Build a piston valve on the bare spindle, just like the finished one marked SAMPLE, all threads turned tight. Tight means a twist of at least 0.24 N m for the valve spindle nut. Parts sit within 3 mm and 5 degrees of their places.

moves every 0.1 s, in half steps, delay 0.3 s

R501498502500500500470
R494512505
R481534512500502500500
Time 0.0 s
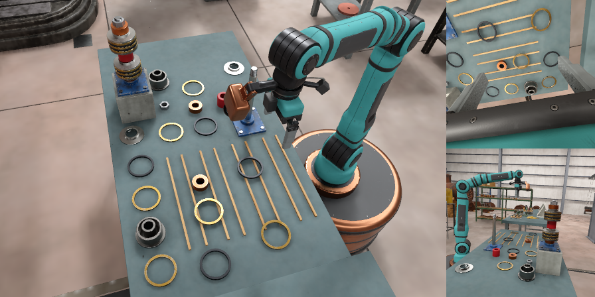C552 R541671398500600500530500405110

R466562521501510497500
R453588528501520493500
R446602531503530487500
R445608532504538485500
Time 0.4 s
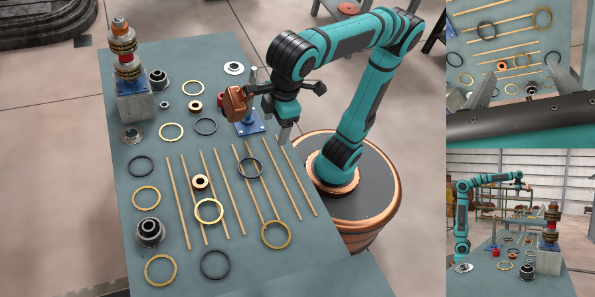C552 R539674399500600500530500405080

R445606532503542483500
R446604531503544483500
R446602531500546482500
R447602529500546482500
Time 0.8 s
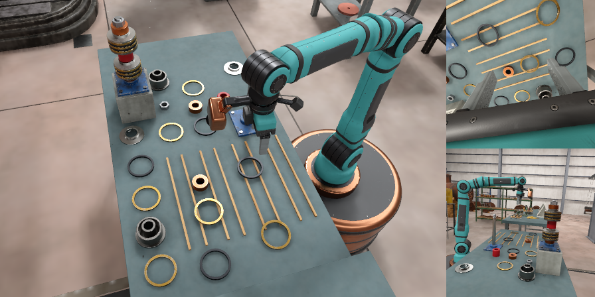C552 R531690403507600501514500401080

R447602529498546483500
R446602527498546483500
R446602527496548484500
R444602526494548483500
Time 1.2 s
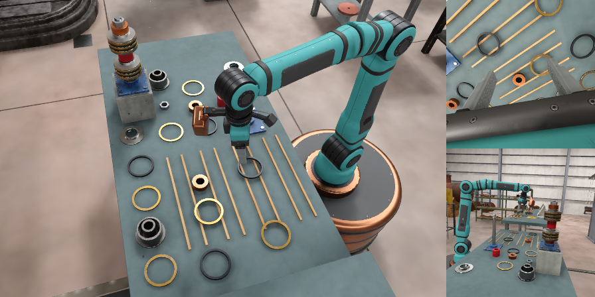C552 R522707408517598498489500401080

R446602527494546483500
R444602526492546484500
R445602525492546484500
R443602524490546485500
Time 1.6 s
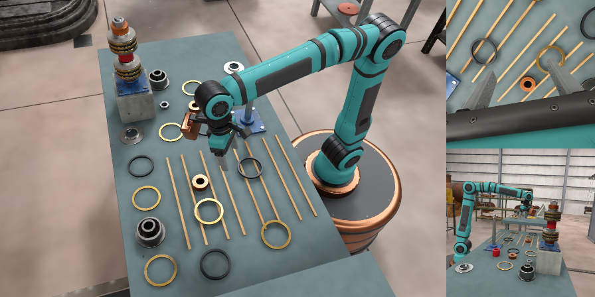C552 R513723412525596490463500407080

R443602524491546487500
R441602525489544487500
R445598525490538489500
R447592524492528493500
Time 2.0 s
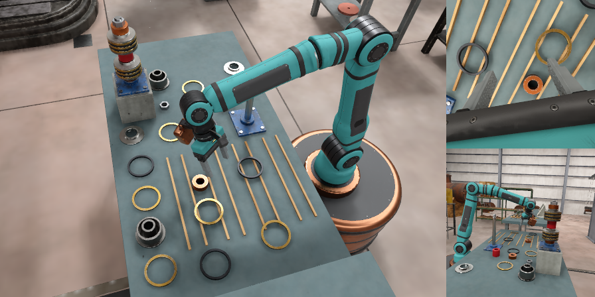C552 R504740416530593478441500419080

R455580522496520496500
R463566516
R475544513498506501500
R487524506
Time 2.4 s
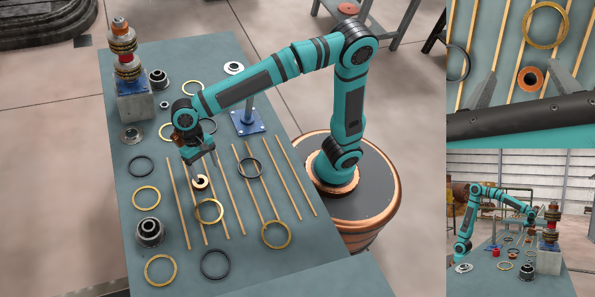C552 R495756420530589467426500432080

hold
hold
hold
hold
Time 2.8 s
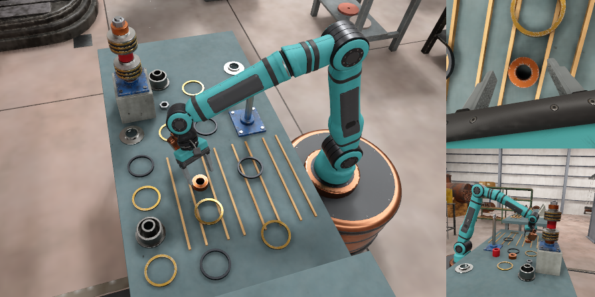C552 R491763421529589465424500435080

hold
hold
R503496501
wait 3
R500506500500510500500
R500516500500518500500
R500526500502522499500
R498528501500520500500
R498530501500514500500
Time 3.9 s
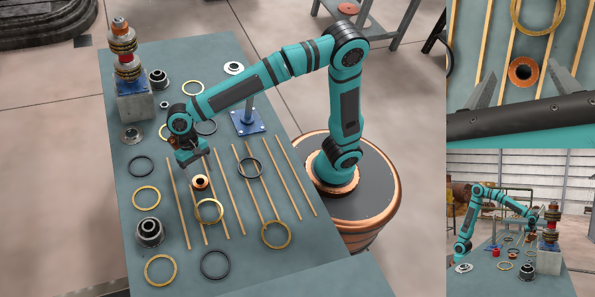C552 R491764422529589465423500436080

R500530500
R500530500
R502528499
R503520501
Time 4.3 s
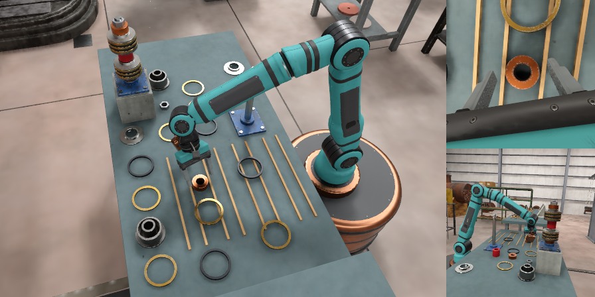C552 R491768422525589462417500445080

hold
hold
hold
hold
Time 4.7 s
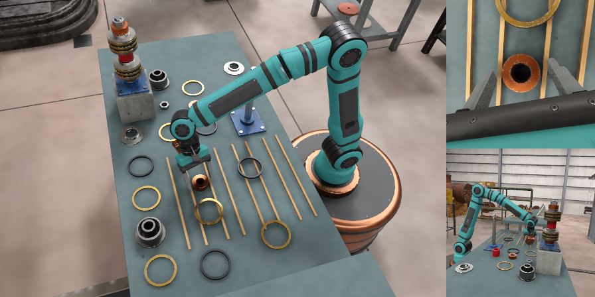C552 R490773421525589462416500446080

R500498500500500500462
hold
hold
hold
hold
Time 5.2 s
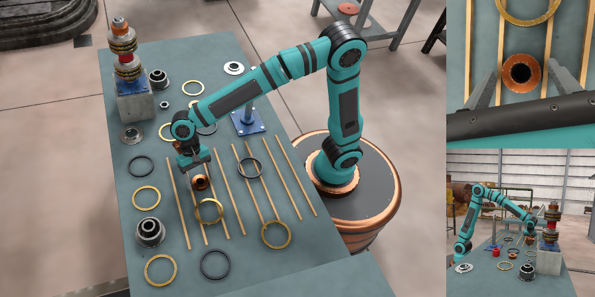C552 R491774422525589462416500446075

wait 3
R503484501
R504460503
R507428510500502500500
R513398521500504500500
R518378531500506500500
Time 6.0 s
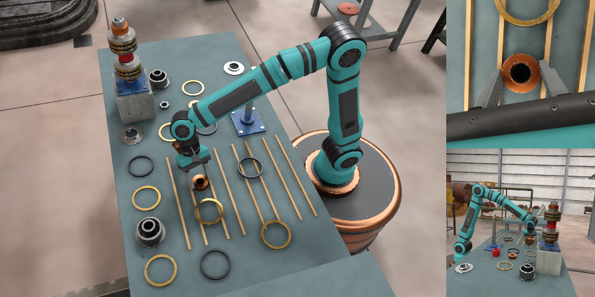C552 R490773422525589462416500446057

R521366537500508500500
R525364541500512500500
R526364543500516500500
R528364547500518500500
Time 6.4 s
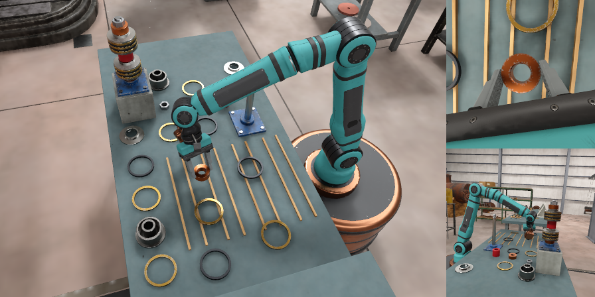C552 R492758425524589461415500448057

R529366548500518500500
R529366550500518500500
R529368553500518500500
R530370556500518500500
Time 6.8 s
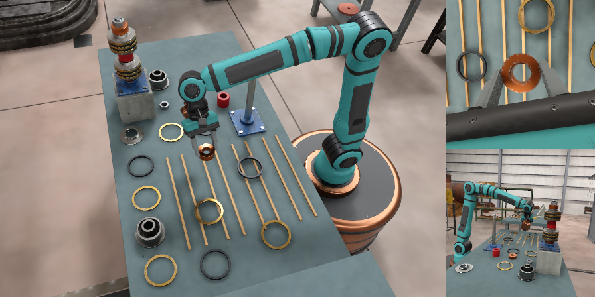C552 R496737432520589460410500456057

R534372559500518500500
R538376566500518500500
R543384572500518500500
R549402585500518500500
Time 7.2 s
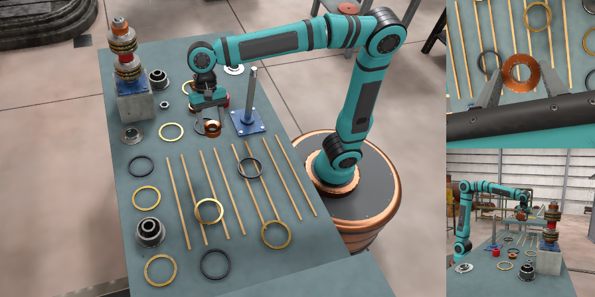C552 R501717440516589458406500465057

R557426597500518500500
R563452609500518500500
R568476618500518500500
R570492622500518500500
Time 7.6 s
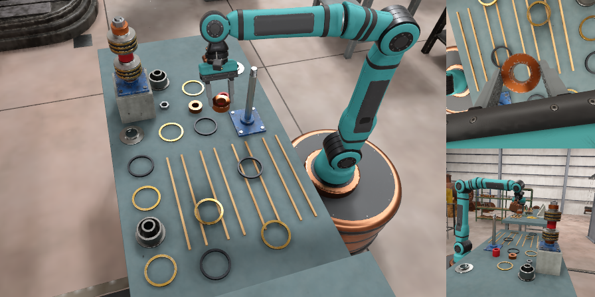C552 R507699452511589457403500475056

R571502623500518500500
R571506621500518500500
R569510620502516499500
R564512611502512499500
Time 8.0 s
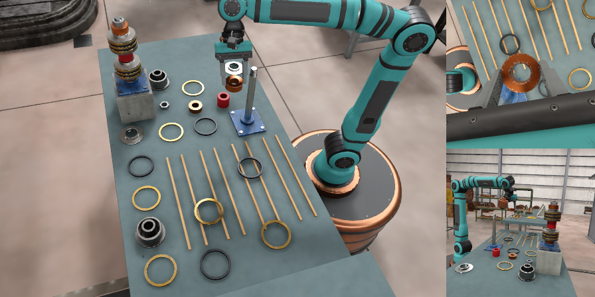C552 R518695470507589455401500485056

R559512600502508499500
R549510585
R541508569500504500500
R529506550
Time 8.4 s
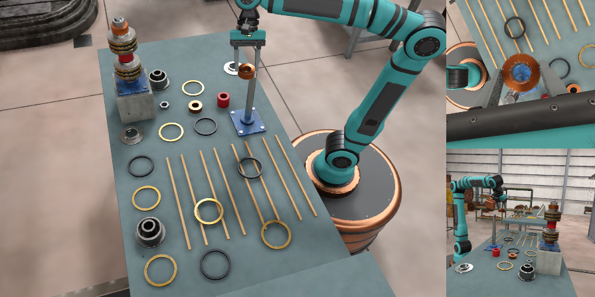C552 R529697488503589455400500493056

R519502529
hold
hold
hold
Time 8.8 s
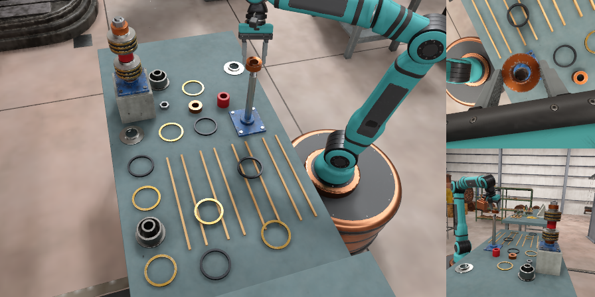C552 R535699499502589455400500495056

R503512501500498500500
R504528503
R504546503
R503558501
R503570501
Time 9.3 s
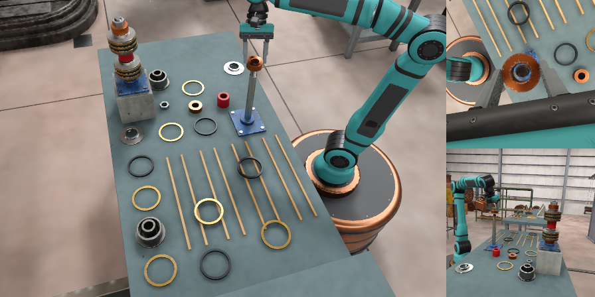C552 R535699500502589455400500495056

R502580499498500501500
R503590501487500500500
R503598501475500499500
R501604502463500498500
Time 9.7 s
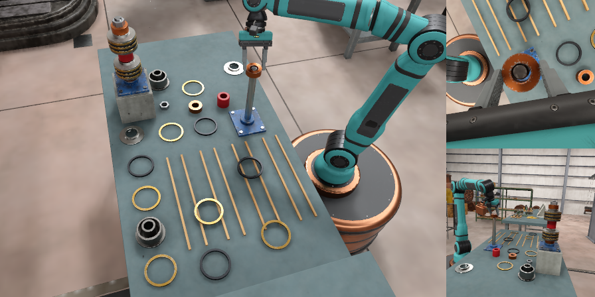C552 R535708500503589455400500495056

R501604502459502498500
R501608502463502498500
R501614502470502499500
R501620502482500500500
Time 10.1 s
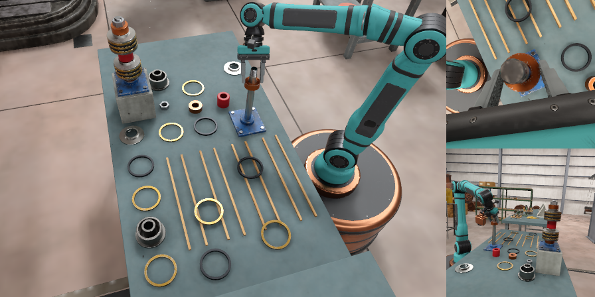C552 R536724500503584445400500494056

R501624502
R501616502
R503602501
R503580501
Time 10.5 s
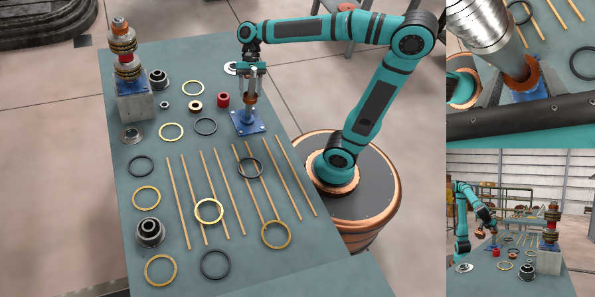C552 R536742500504572431400500495056

R503560501
R501540502
R503526501
hold
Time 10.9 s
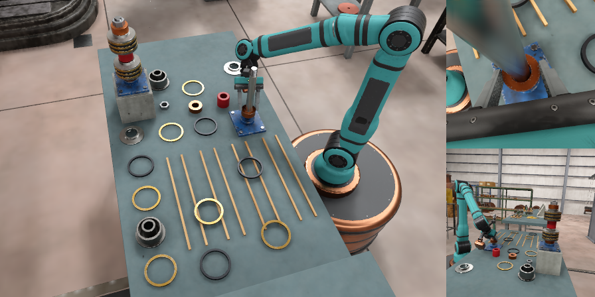C552 R535760500504571430400500494056

R503508501
hold
hold
R502494499500500500500
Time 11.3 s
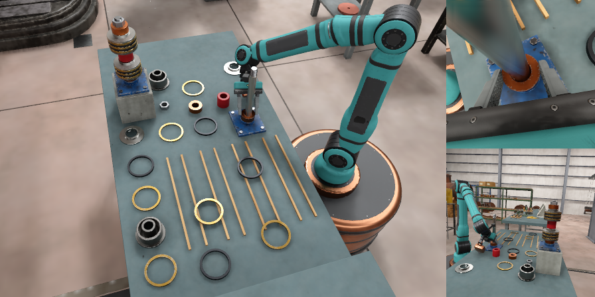C552 R535765500504571430400500494056

R502494499
hold
hold
R502496499
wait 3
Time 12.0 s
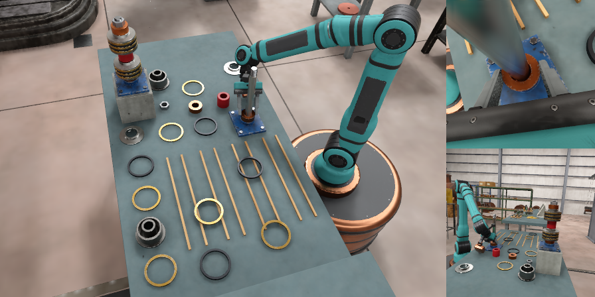C552 R535765500504571430400500495056

R502498499500500500524
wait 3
R502494504
R501484520503500501500
R496468538
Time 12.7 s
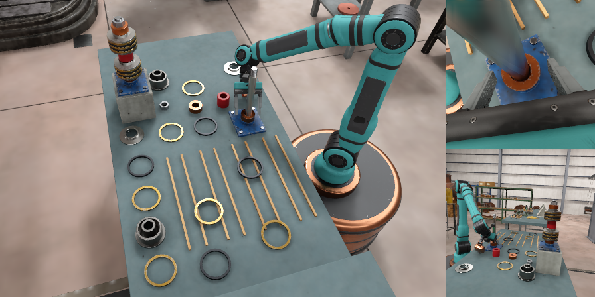C552 R535765500504571430400500495080

R482454558
R460448572500504500500
R427458572500508500500
R400476568500512500500
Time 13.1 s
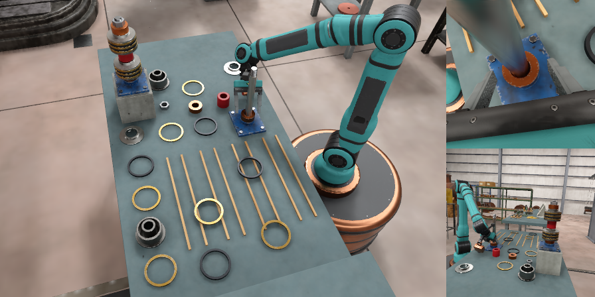C552 R535763503504571430400500495080

R379492558500518500500
R370502554500522500500
R367504551500524500500
R365504552500526500500
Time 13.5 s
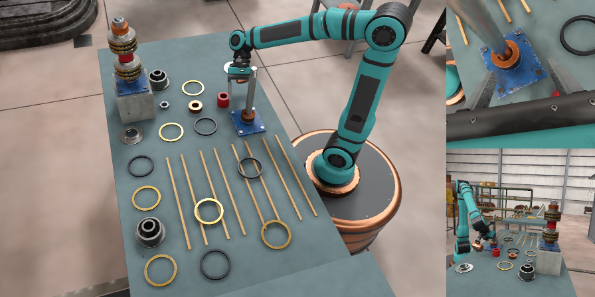C552 R526757514501572430400500498080

R366502554500526500500
R367498555498526501500
R368496559499526503500
R368494559499528503500
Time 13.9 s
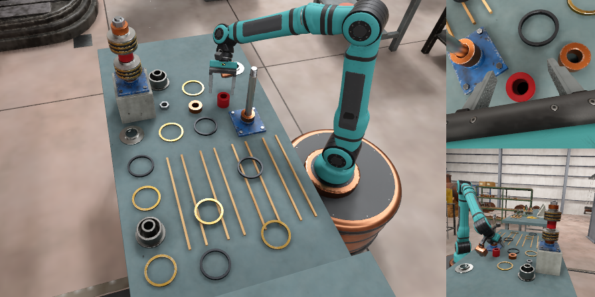C552 R505757523494572431400501510080

R368494562501528502500
R369492561501528502500
R368492562501526502500
R369492561500526500500
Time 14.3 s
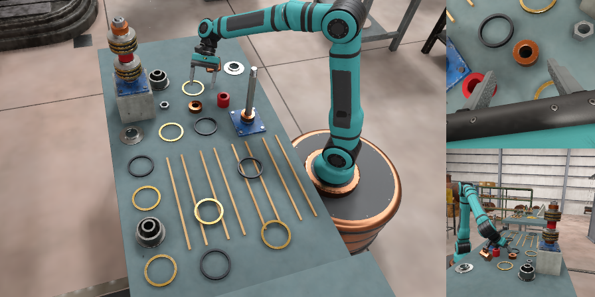C552 R484757532484571432403500523080

R372492562498526501500
R377494559498524501500
R390492553499518503500
R404494546501514502500
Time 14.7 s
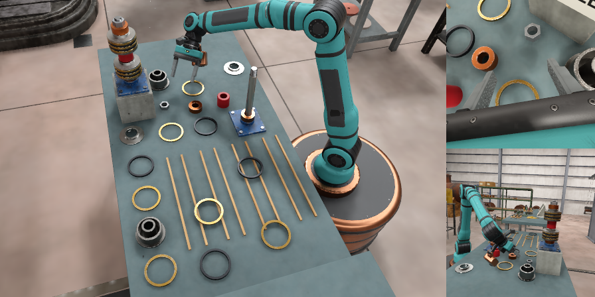C552 R463757543475572435407500537080

R421494535
R440494528
R462494517
hold
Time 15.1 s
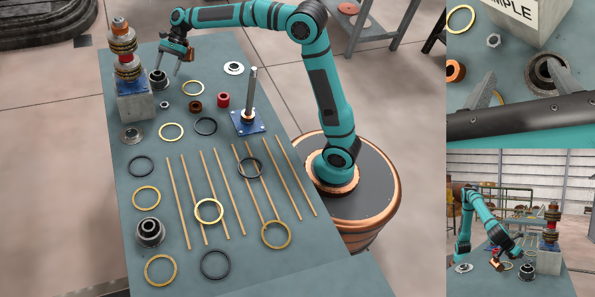C552 R444756552468571438411501546080

hold
hold
hold
R501506497499496503486
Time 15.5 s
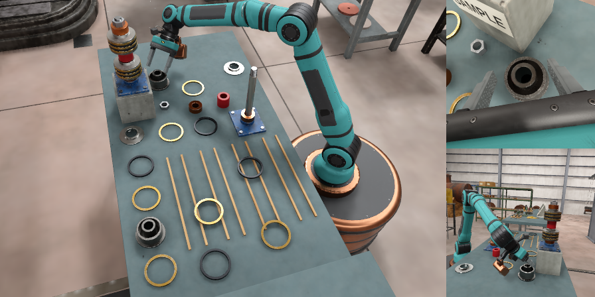C552 R436756556467572439412500548080

R501516497499492503500
R501524497
R501528497498494501500
R504526498
R504524498
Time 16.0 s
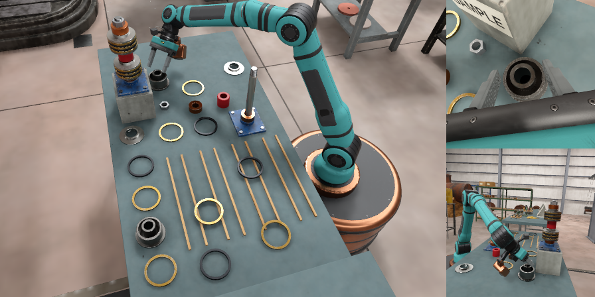C552 R436757556467571438412500547066

R502518499
hold
R502502499
hold
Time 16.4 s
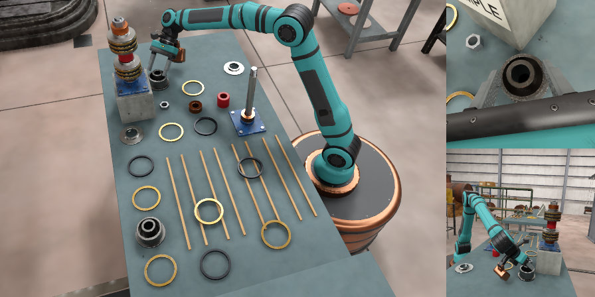C552 R436762555468570436410500545066

hold
hold
R502496499500500500461
hold
hold
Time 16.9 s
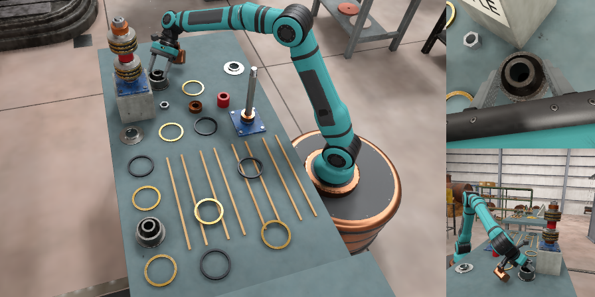C552 R436763555468570436410500545066

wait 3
R502494499
R504476498
R507450496
R517414489
R530382485501498502500
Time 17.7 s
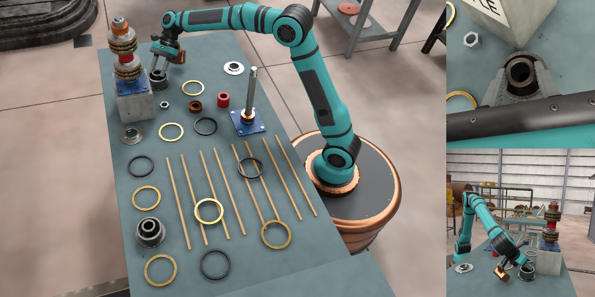C552 R436763555468570436410500544043

R546360479499496503500
R553354476499492503500
R557352471499490503500
R560354468498488501500
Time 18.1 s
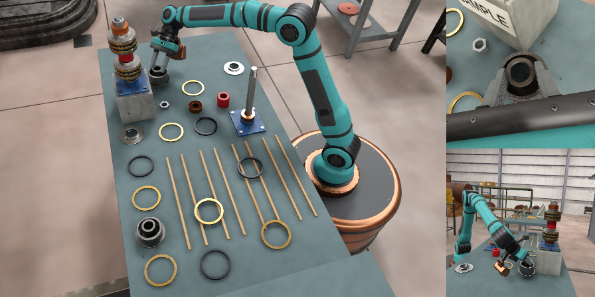C552 R438754554469571437410500544043

R562356467498488501500
R564356466498488501500
R567358464499488503500
R571360462499486503500
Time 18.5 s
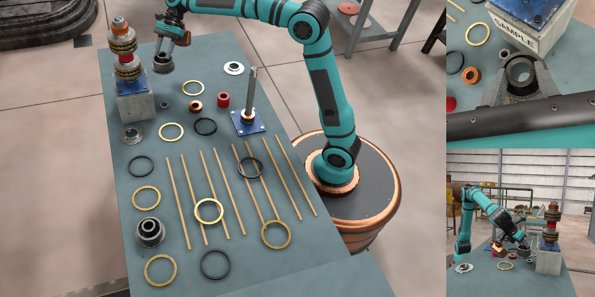C552 R446733550472571436408500540043

R574362461499486503500
R576366460498486501500
R583372456498488501500
R592382452498488501500
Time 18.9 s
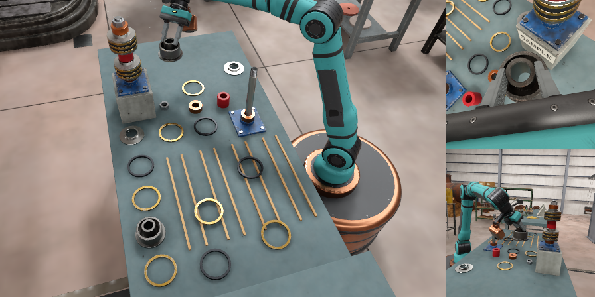C552 R456712544476571434406500534043

R604398444501488502500
R616420437501486502500
R625446433500486500500
R631468430498486501500
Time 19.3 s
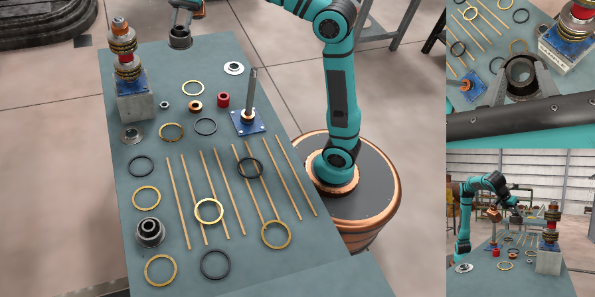C552 R468693537481571432404500528043

R634484429498486501500
R636492428498486501500
R637498429500488500500
R637500429500488500500
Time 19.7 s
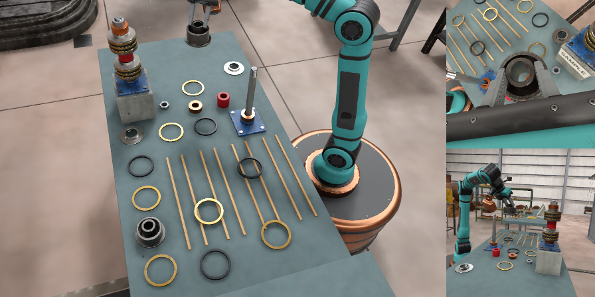C552 R486683527486571431402500521043

R635502430500488500500
R631504430498490501500
R621504437498492501500
R606504445
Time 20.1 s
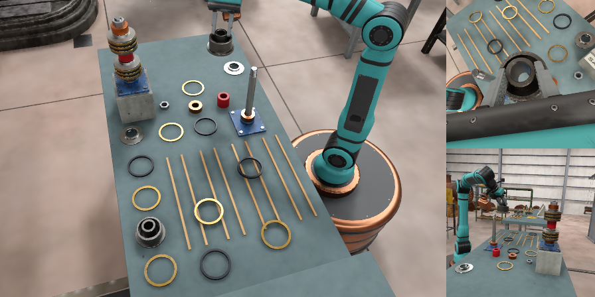C552 R507684515490571430401500514043

R587504454500496500500
R569500463
R545498478
hold
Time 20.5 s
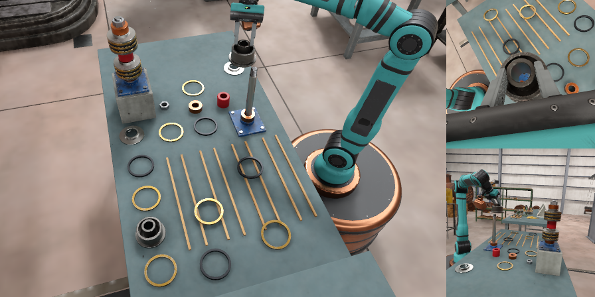C552 R526685504493571430400500509043

hold
hold
R504492500
hold
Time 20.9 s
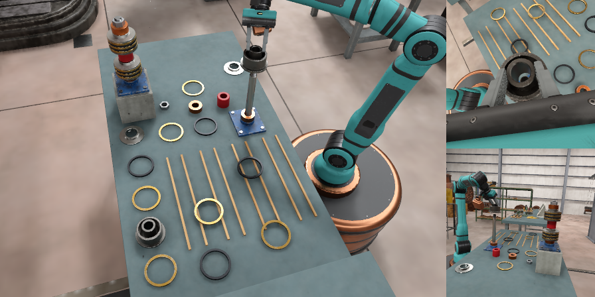C552 R535687500494571430400500508043

R504492500498500501500
R503494501
R504508500
R504524500
R504542500496500500500
R504554500
R503566501
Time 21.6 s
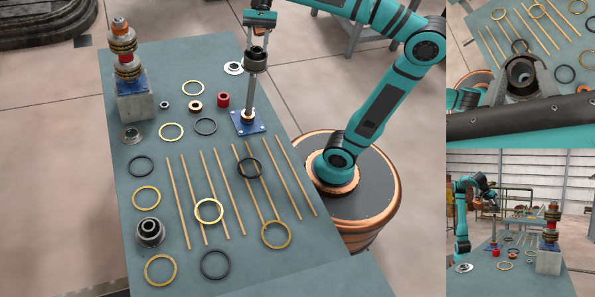C552 R535687500494571430400500508043

R503578501500500500500
R503594501
R504610500
R504622500
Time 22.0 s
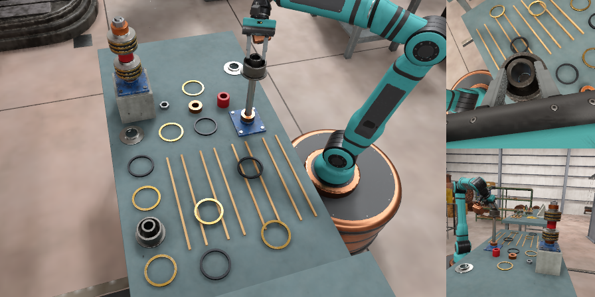C552 R535696499494570429400500508043

R504628503
R503632501
R503630501
R504618500
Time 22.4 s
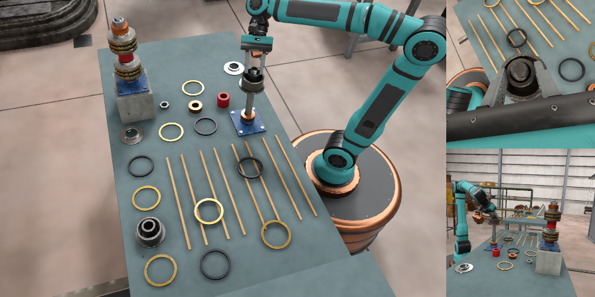C552 R535713499494570429400500508042

R504604500
R504580500
R503558501
R503538501
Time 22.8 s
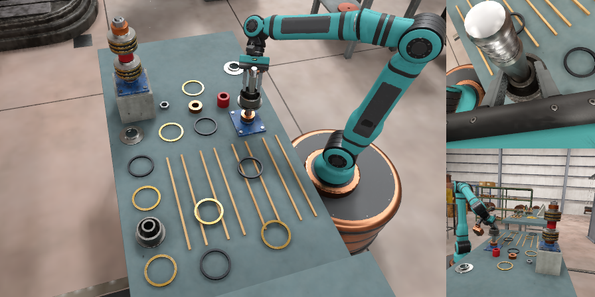C552 R535735500494570429400500508043

R503522501
R503510501
hold
hold
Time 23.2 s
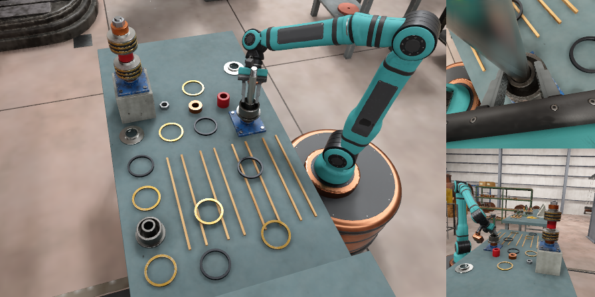C552 R535748499494570429400500508043

R503492501498500501500
hold
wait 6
R503492501498500501540
R502498499500500500540
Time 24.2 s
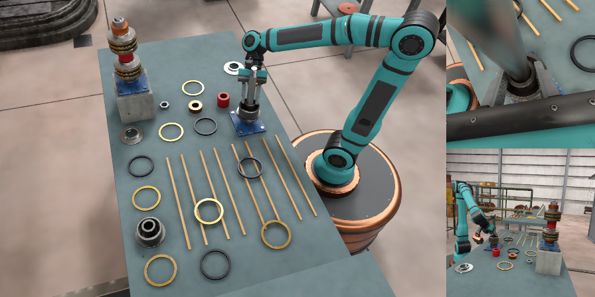C552 R536749500494570429400500508043

R502498499500500500540
R502502499500500500540
R502500499500500500526
hold
hold
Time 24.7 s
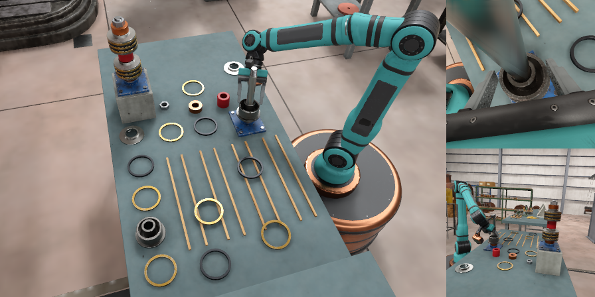C552 R536748500494570429400500508084

R503490510
R505476529502500499500
R495466554502496499500
R478462573503490501500
R460476576504478500500
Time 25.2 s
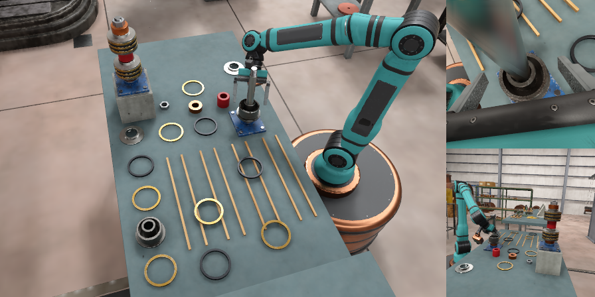C552 R536748500494570429400500508110

R449500563506466499500
R447518546507456501500
R450528534507452501500
R454530529507450501500
